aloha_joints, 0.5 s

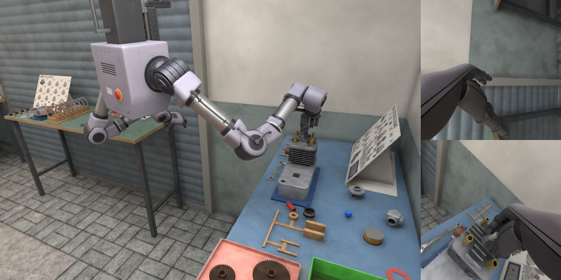R joints 24 40 96 60 -85 -27, 549 -427 208, 0 1 -100, 82 57 1, 12, tips 11 34 123, 22 60 125, 5 62 125, -12 42 56, -28 40 51. L joints -30 12 139 158 61 165, 344 283 110, 24 63 -74, -96 26 -8, 96, tips 15 12 123, 26 -105 124, 5 -106 125, -16 -106 122, -40 -102 103. Torso joints 482. Base. Camera -464 -997 707, 58 70 -42, 75 -66 -6
[-0.520, 0.214, 2.428, 2.764, 1.056, 2.879, 1.00, 0.015, 0.012, 0.123, 0.026, -0.105, 0.124, 0.005, -0.106, 0.125, -0.016, -0.106, 0.122, -0.040, -0.102, 0.103, 0.416, 0.693, 1.669, 1.045, -1.489, -0.469, 0.13, 0.011, 0.034, 0.123, 0.022, 0.060, 0.125, 0.005, 0.062, 0.125, -0.012, 0.042, 0.056, -0.028, 0.040, 0.051, 0.482, 0.000, 0.000, 0.000]

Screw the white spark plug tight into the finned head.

[-0.519, 0.209, 2.428, 2.763, 1.054, 2.875, 1.00, 0.015, 0.012, 0.123, 0.026, -0.105, 0.124, 0.005, -0.106, 0.125, -0.016, -0.106, 0.122, -0.040, -0.102, 0.103, 0.381, 0.682, 1.723, 0.938, -1.455, -0.311, 0.00, 0.025, 0.079, 0.094, 0.020, 0.036, 0.113, 0.005, 0.037, 0.110, -0.012, 0.043, 0.056, -0.028, 0.040, 0.051, 0.482, 0.000, 0.000, 0.000]
